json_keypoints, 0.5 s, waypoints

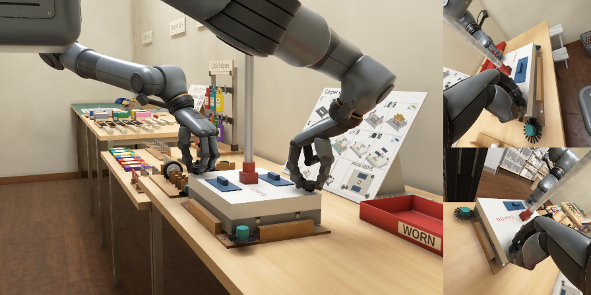R 548 -93 920, 1 0 -100, -53 85 0, 21, tips 17 28 123, 25 66 125, 6 66 125, -14 43 57. L 386 135 920, -1 0 -100, -55 84 1, 21, tips 16 -27 124, 25 -66 125, 6 -64 124, -14 -43 56. Base. Camera 82 -846 1130, 34 92 -16, 94 -35 0
{"right": {"points": [546.9, -93.3, 1040.0, 558.8, -110.6, 920.1, 537.0, -75.5, 919.9], "thumb": [17.2, 28.3, 123.4], "index": [25.2, 65.9, 124.6], "middle": [5.6, 66.4, 124.6], "ring": [-13.5, 42.6, 56.5]}, "left": {"points": [387.3, 135.1, 1039.8, 374.4, 152.3, 920.0, 397.0, 117.6, 919.7], "thumb": [16.0, -27.1, 123.5], "index": [25.2, -65.8, 125.0], "middle": [5.6, -64.4, 124.2], "ring": [-13.5, -42.6, 56.2]}, "base": [0.0, 0.0, 0.000]}

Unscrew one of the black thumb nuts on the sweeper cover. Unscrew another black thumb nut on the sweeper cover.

{"right": {"points": [547.1, -92.2, 1041.6, 558.3, -113.0, 921.7, 536.0, -73.0, 921.4], "thumb": [17.9, 25.4, 123.8], "index": [25.3, 68.6, 124.7], "middle": [5.6, 68.9, 124.9], "ring": [-13.4, 42.2, 56.8]}, "left": {"points": [386.4, 134.5, 1039.0, 373.6, 154.2, 919.1, 397.2, 114.6, 918.9], "thumb": [16.0, -24.3, 123.7], "index": [25.3, -68.4, 125.0], "middle": [5.6, -67.1, 124.3], "ring": [-13.4, -42.2, 56.7]}}
